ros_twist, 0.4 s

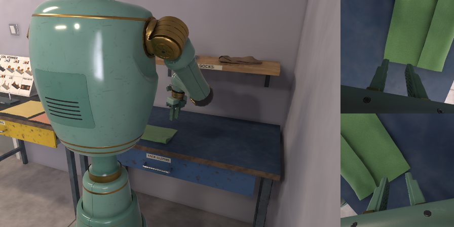R 490 -101 871, 4 15 -99, 93 -36 -2, 31. L 490 117 874, -2 -16 -99, -100 -1 2, 31. Base. Camera -708 -538 1390, 87 33 -36, 36 -93 2

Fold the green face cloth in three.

right_twist: {linear: {x: 0.015, y: 0.000, z: -0.010}, angular: {x: 0.05, y: -0.03, z: 0.71}}
right_gripper: {position: 0.031}
left_twist: {linear: {x: 0.013, y: -0.002, z: -0.008}, angular: {x: -0.01, y: -0.04, z: 0.00}}
left_gripper: {position: 0.031}
cmd_vel: {linear: {x: 0.000, y: 0.000}, angular: {z: 0.000}}
